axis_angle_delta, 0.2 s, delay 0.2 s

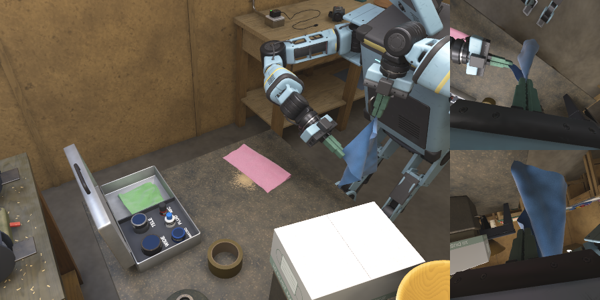R 430 88 205, -22 89 -39, -97 -23 2, 2. L 386 136 369, 2 -2 -100, -39 92 -3, 1. Base. Camera 1155 638 930, -38 -66 -65, -87 50 0

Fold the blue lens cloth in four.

right position: -1.3 -2.3 1.2; rotation: -0.97 -0.20 -0.12 9.0; gripper: 0.3
left position: -1.3 1.2 -0.2; rotation: -0.07 -0.09 -0.99 12.0; gripper: 0.3
